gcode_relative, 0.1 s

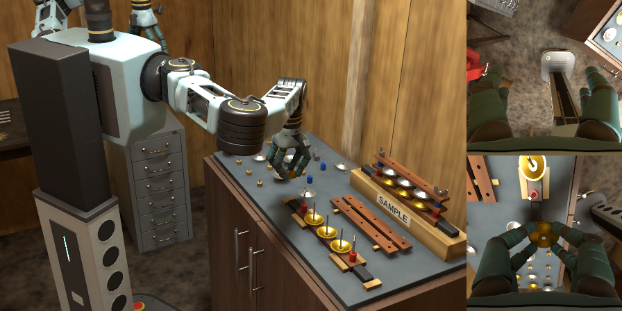R 251 -420 140, 1 1 -100, -86 50 0, 19, tips 19 -18 130, 19 17 130, -19 17 130, -19 -18 130. L 361 172 333, 0 0 -100, 0 -100 0, 112, tips 19 66 131, 19 -66 131, -19 -66 131, -19 66 131. Base. Camera -776 -1010 831, 70 53 -48, 59 -81 -2

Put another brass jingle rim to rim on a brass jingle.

T1 G91 G1 X-10.9 Y-24.7 Z-0.3 A0.0 B0.0 C0.0 S3.8
